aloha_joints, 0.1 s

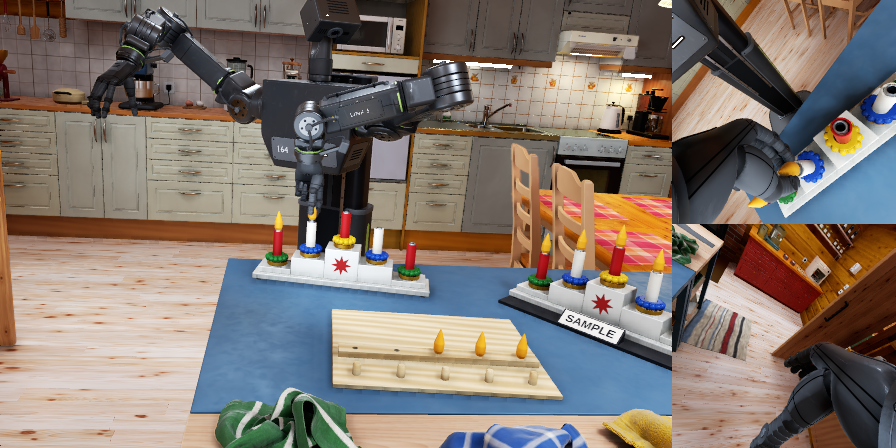R joints -14 128 26 114 101 -54 45, 494 -283 336, 0 0 -100, 100 0 0, 81, tips 13 -10 103, 18 89 104, 3 90 105, -11 90 102, -24 88 86. L joints 118 45 -120 123 117 -73 -96, 382 162 158, 36 12 -93, 88 29 38, 13, tips 12 -26 104, 20 -52 105, 5 -51 104, -8 -35 47, -18 -35 43. Torso joints 709. Base. Camera 1519 724 480, -88 -39 -26, -42 91 7
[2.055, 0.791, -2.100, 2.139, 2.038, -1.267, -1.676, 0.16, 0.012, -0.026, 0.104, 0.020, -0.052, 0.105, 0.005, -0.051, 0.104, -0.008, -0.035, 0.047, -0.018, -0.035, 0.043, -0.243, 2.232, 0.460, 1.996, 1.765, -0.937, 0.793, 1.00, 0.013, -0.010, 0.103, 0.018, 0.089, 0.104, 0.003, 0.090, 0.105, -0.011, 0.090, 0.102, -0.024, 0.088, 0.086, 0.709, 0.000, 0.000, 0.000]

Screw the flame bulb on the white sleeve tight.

[2.120, 0.723, -2.172, 2.163, 2.021, -1.341, -2.258, 0.00, 0.014, -0.037, 0.101, 0.019, -0.048, 0.103, 0.005, -0.047, 0.102, -0.008, -0.036, 0.047, -0.018, -0.035, 0.043, -0.243, 2.231, 0.460, 1.997, 1.765, -0.937, 0.794, 1.00, 0.013, -0.010, 0.103, 0.018, 0.089, 0.104, 0.003, 0.090, 0.105, -0.011, 0.090, 0.102, -0.024, 0.088, 0.086, 0.709, 0.000, 0.000, 0.000]
